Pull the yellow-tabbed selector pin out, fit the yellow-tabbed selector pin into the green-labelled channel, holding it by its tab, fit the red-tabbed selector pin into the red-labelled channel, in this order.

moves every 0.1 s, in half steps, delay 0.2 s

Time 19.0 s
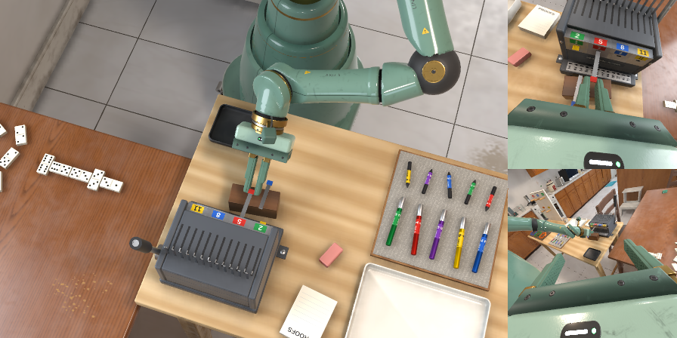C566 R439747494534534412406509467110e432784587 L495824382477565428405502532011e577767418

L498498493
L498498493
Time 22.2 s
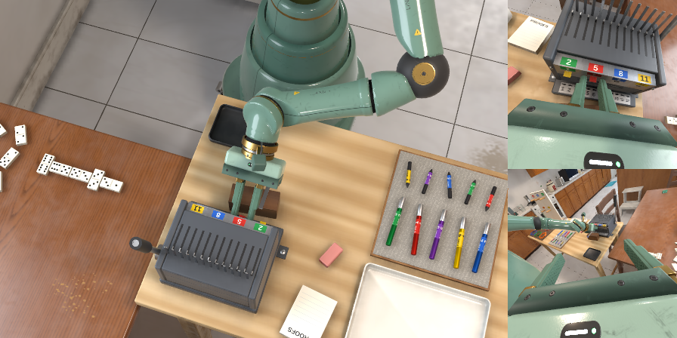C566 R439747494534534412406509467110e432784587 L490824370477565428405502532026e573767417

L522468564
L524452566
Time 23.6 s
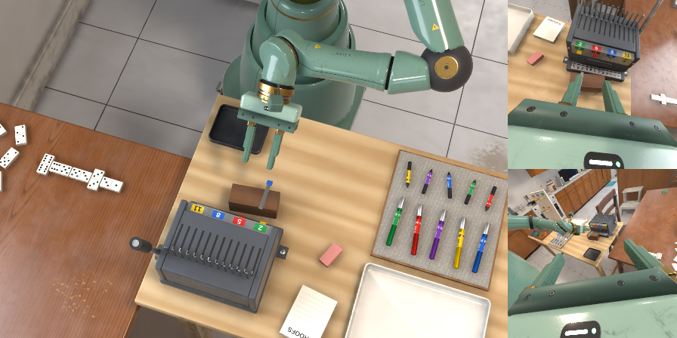C566 R439747494534534412406509467110e432784587 L498809391476565428405502532039e581763417

hold
hold
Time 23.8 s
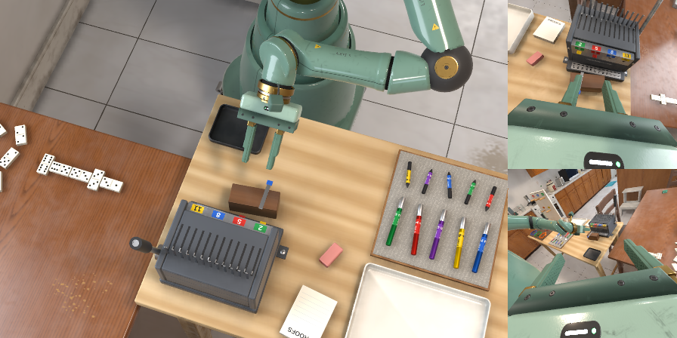C566 R439747494534534412406509467110e432784587 L498809391476565428405502532039e581763417

hold
hold
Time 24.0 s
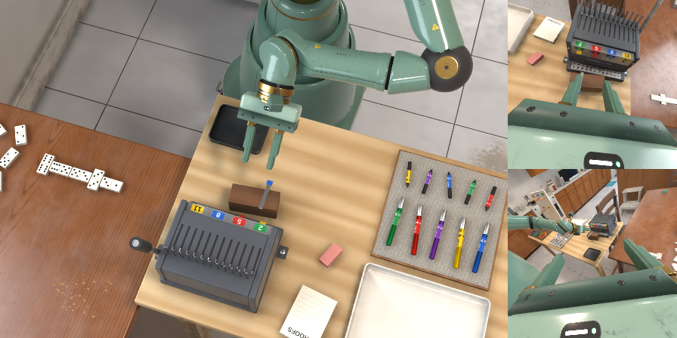C566 R439747494534534412406509467110e432784587 L498809391476565428405502532039e581763417

done
